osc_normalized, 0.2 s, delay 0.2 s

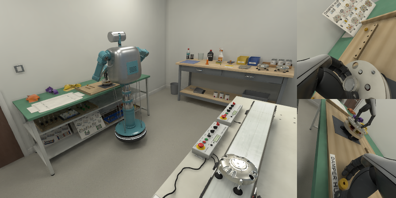R 298 -293 28, 0 0 -100, 64 77 0, 38, tips 15 20 124, 24 74 126, 6 73 125. L 431 8 104, 0 0 -100, -93 36 0, 37, tips 17 -20 124, 25 -72 125, 7 -72 125. Base. Camera -1534 1245 739, 62 -67 -41, -75 -66 -4

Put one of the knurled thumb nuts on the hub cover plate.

[0.000, 0.000, 0.000, 0.000, 0.000, 0.000, 0.43, 0.000, 0.024, 0.000, 0.000, -0.029, -0.001, 0.000, -0.025, 0.000, 0.000, 0.000, 0.000, 0.000, 0.000, 0.000, 0.53, 0.000, 0.000, 0.000, 0.000, 0.000, 0.000, 0.000, 0.000, 0.000, 0.000, 0.000, 0.000]
